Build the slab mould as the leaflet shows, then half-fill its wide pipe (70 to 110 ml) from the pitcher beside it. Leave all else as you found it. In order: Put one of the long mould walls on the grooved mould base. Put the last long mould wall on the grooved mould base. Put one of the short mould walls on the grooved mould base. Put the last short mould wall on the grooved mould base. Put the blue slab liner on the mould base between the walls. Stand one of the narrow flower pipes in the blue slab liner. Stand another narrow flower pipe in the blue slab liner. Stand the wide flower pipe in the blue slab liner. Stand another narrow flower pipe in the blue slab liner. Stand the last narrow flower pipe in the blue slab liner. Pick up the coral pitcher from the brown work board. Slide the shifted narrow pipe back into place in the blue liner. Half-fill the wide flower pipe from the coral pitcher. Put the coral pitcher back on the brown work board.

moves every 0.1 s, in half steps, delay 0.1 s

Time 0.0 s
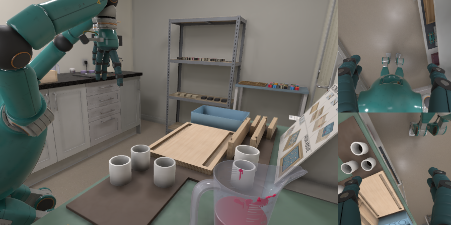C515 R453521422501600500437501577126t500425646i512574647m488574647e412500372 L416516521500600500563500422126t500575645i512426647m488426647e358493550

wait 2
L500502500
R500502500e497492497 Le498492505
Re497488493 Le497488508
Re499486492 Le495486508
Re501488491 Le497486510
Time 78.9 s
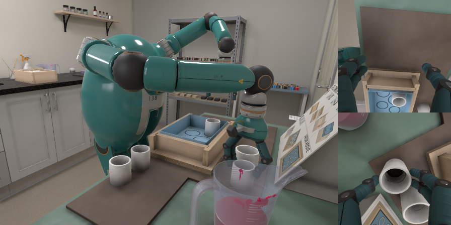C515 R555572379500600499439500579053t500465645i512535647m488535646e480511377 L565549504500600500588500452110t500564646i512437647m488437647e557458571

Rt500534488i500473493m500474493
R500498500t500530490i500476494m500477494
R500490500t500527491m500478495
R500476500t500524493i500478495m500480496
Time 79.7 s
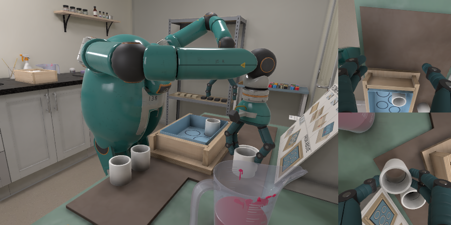C515 R554557379500600499439500579051t500466645i512535646m488534646e480504377 L565549504500600500588500452110t500564646i512437647m488437647e557459571

R485414526502504499500m500484497e488458497
R465440553501506502500i500483497
R452468573500508500500
R444490586500510500500t500519495
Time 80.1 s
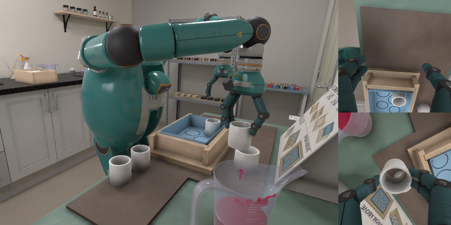C515 R548543389501600499442501582051t500466645i512535647m488534646e475497375 L565549504500600500588500452110t500564646i512437647m488437647e556458571

R441500589501512502500m500485497
R440500590501512502500
R441500591501510502500e487494492
R444502589503510500500e493492498
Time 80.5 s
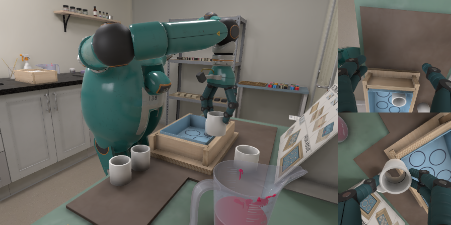C515 R535543408501600499449502586051t500466645i512535647m488534646e471496372 L565549504500600500588500452110t500564646i512437647m488437647e557458571

R450508577503510500500
R459510563501508502500
R476520538
R492522516
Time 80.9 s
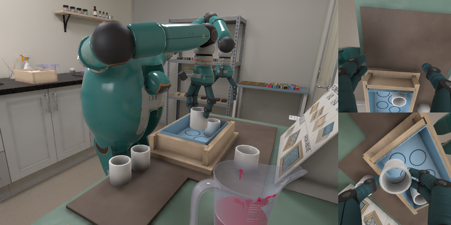C515 R527546421501600499454501589051t500466645i512535647m488534646e471497373 L565549504500600500588500452110t500564646i512437647m488437647e557458571

R498514504 L500500500
R498506501
hold
hold
hold
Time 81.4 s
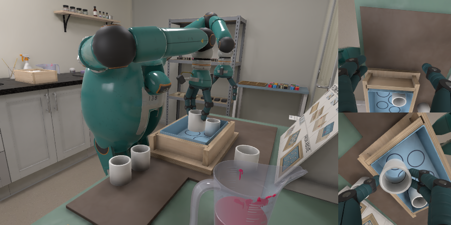C515 R526548422500600499454501589051t500466645i512535647m488534646e471498372 L565549504500600500588500452110t500564646i512437647m488437647e556458571

R502508499
R499516498
R499532498
R499544498
R500552500501500502500
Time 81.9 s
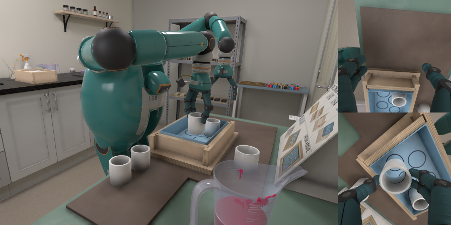C515 R526553421500600499454501589051t500466645i512535647m488534646e471501372 L565549504500600500588500452110t500564646i512437647m488437647e556458571

R500552500
R500546500
R498538501
R500526500
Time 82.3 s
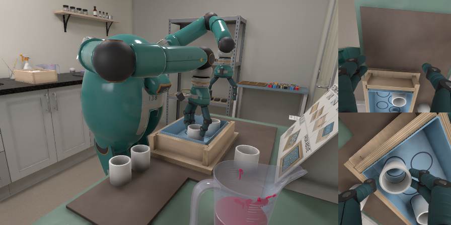C515 R526564421499600500454500589051t500466645i512535647m488534646e471507372 L565549504500600500588500452110t500564646i512437647m488437647e556458571

R500518500
hold
hold
hold
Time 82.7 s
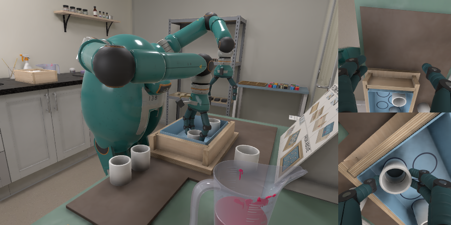C515 R526567421500600500454500589051t500466645i512535647m488534646e471508372 L565549504500600500588500452110t500564646i512437647m488437647e556458571

Rt500514497i500487498m500489498
R500498500t500505499i500496499m500496499
Rt500499500i500501500m500501500
R500496500t500498500i500502500m500502500
R500488500t500497500i500503500m500503500
R502476499t500496500i500504500m500504500
R506460498t500495500i500504500m500505500
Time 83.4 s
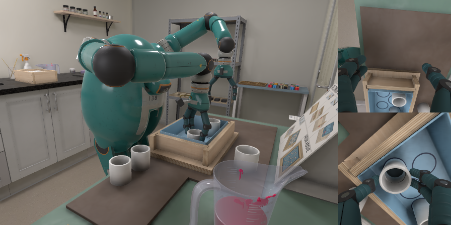C515 R526565421500600500454500589057t500463645i512537647m488537646e471507372 L565549504500600500588500452110t500564646i512437647m488437647e556458571

R517448492500504500500m500503500
R546458478500510500500t500498500i500501500
R575478464500514500500e533486518
R589494456499516498500e542492523
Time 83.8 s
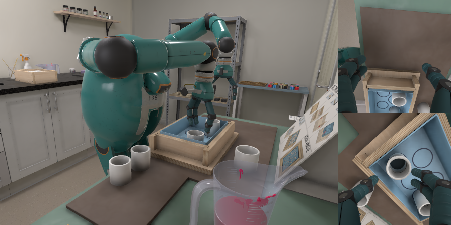C515 R533556418500600500458500591064t500459645i512540647m488540646e475503374 L565549504500600500588500452110t500564646i512437647m488437647e556458571

R593498454499518498500
R591502455499518498500
R589500456499518498500
R579504462499516498500
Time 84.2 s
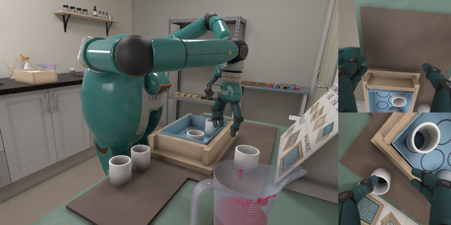C515 R553555409500600500470500596064t500459645i512540647m488540646e486503381 L565549504500600500588500452110t500564646i512437647m488437647e557458571

R563508468499512498500
R542512479499508498500
R522514489
R508510494498502497500
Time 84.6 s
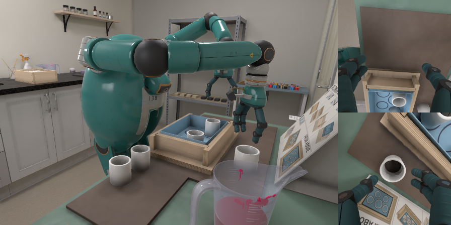C515 R564557403500600501478499598064t500459645i512540647m488540646e492504387 L565549504500600500588500452110t500564646i512437647m488437647e557458571

hold
hold
hold
R501508502t500492500i500508500m500509500
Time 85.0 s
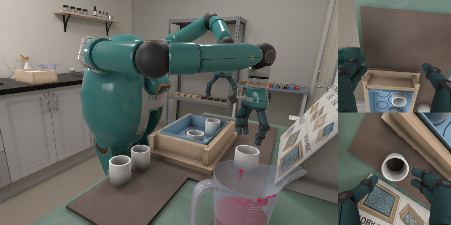C515 R565558402501600500479501598064t500459645i512540647m488540646e492504386 L565549504500600500588500452110t500564646i512437647m488437647e557458571

R500516500t500490500i500510500m500510500
R500532500
R500542500
R500548500
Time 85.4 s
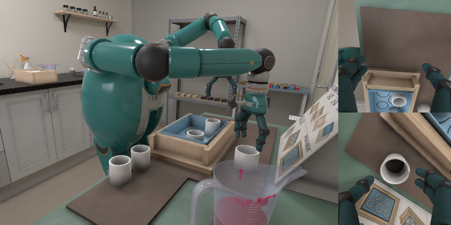C515 R565564402501600500479501598083t500449645i512550647m488549646e492508387 L565549504500600500588500452110t500564646i512437647m488437647e557458571

R500544500
R500532500e501510502
R498520501e501502502
R500510500500500500500e500502500
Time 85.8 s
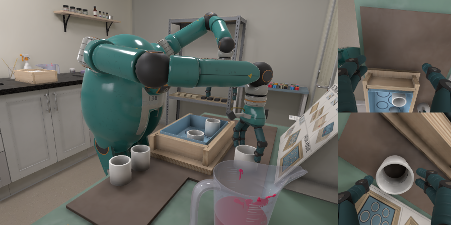C515 R565571402501600500479501598084t500449645i512550647m488550646e492510387 L565549504500600500588500452110t500564646i512437647m488437647e556458571

hold
hold
hold
hold
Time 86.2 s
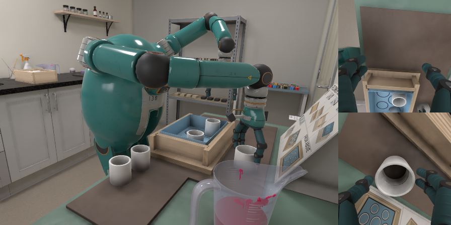C515 R565572402501600500479500598084t500449645i512550647m488550646e492511387 L565549504500600500588500452110t500564646i512437647m488437647e557458571

hold
Rt500507500i500492500m500491500
Ri500488500m500489500
Rm500495500
Rt500507500i500495500m500495500
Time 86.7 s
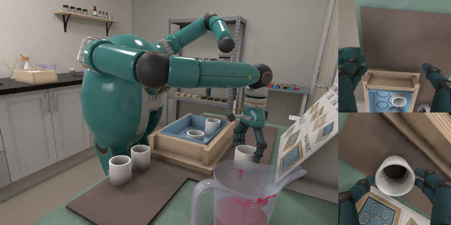C515 R565572402501600500479500598070t500455645i512542647m488542646e492511387 L565549504500600500588500452110t500564646i512437647m488437647e557458571

Rt500502500i500496500m500495500
Rt500516498i500486498m500485498
Rt500529494i500475495m500476495
Rt500530494i500476495
R500494500i500475495m500477496
R500484500t500525495i500479496m500480497
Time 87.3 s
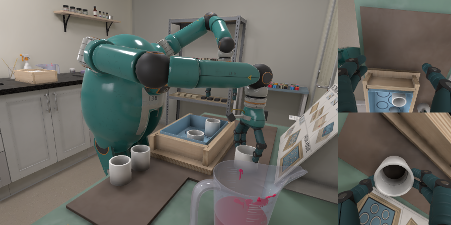C515 R565572402501600500479500598063t500457645i512538646m488537646e492511387 L565549504500600500588500452110t500564646i512437647m488437647e557458571

R500466500t500522497i500482497m500483498
R500446500t500519497i500484497m500485498
R502422499t500517498i500485498m500486498
R502406499t500516498i500486498m500487498
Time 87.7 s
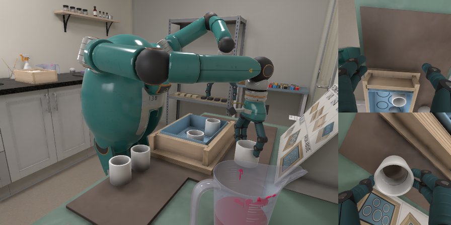C515 R565563402501600500479500598064t500457645i512538646m488537646e492506386 L565549504500600500588500452110t500564646i512437647m488437647e557458571

R493408510
R477420532t500516498m500488498
R459446553e483468488
R447474569e481482484
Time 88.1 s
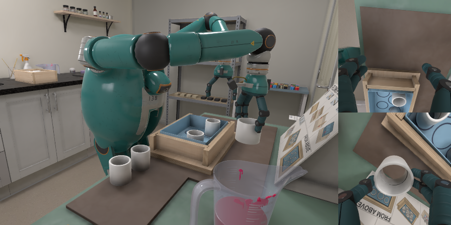C515 R562545407501600500479501598064t500457645i512538647m488538646e490497385 L565549504500600500588500452110t500564646i512437647m488437647e557458571

R440496580501500502500e484496485
R438502584e490502490
R438500584e494500495
R438498584e500498500
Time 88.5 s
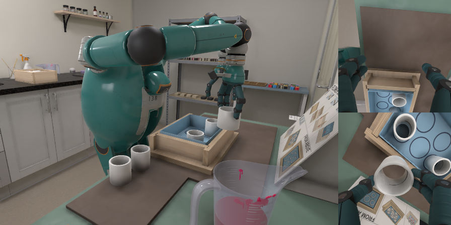C515 R549544424501600499479501598064t500457645i512538647m488538646e487497383 L565549504500600500588500452110t500564646i512437647m488437647e557458571

R443504577e505500504
R453510565
R468516544
R484522522
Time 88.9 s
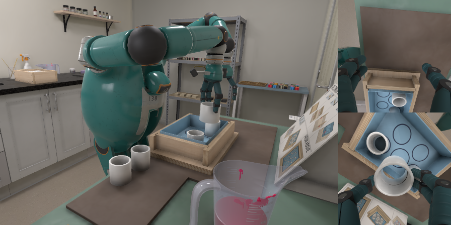C515 R538545439501600499479501598064t500457645i512538647m488538646e489497384 L565549504500600500588500452110t500564646i512437647m488437647e557458571

R495518506
hold
R500502500
hold
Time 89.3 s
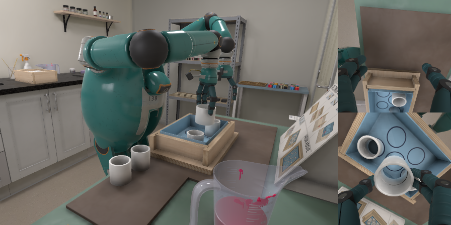C515 R537548440501600500479501598064t500457645i512538647m488538646e489499384 L565549504500600500588500452110t500564646i512437647m488437647e557458571

hold
R500508500
R498518501500500497500
R500532503
R498542501
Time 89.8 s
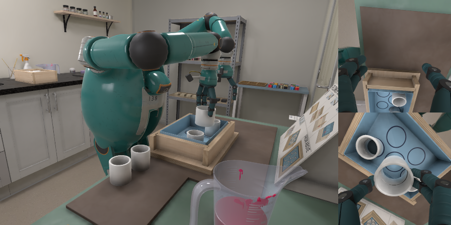C515 R536551441502600500479501598064t500457645i512538647m488538646e488501383 L565549504500600500588500452110t500564646i512437647m488437647e557458571

R498552501
R500552500
R500546500
R500538500
